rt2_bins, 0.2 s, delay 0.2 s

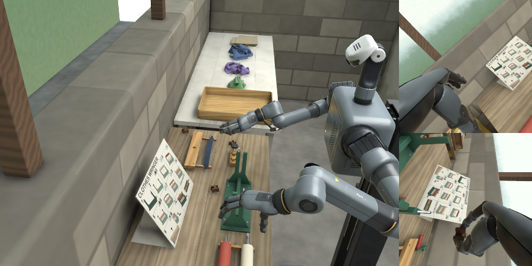R 520 -243 305, 74 -31 -60, 48 86 16, 48, tips 16 26 124, 25 64 126, 6 117 123, -18 107 121. L 432 499 474, 28 -6 -96, -93 24 -29, 96, tips 17 13 122, 29 -106 123, 6 -107 125, -18 -107 121. Base. Camera 455 1258 1225, 12 -84 -53, -99 -16 2

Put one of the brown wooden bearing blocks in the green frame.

0 122 166 125 127 128 142 169 128 128 128 128 128 128 128 128 128 128 128 128 128 128 128 128 128 128 0 128 128 128 128 128 128 128 128 128 128 128 128 128 128 128
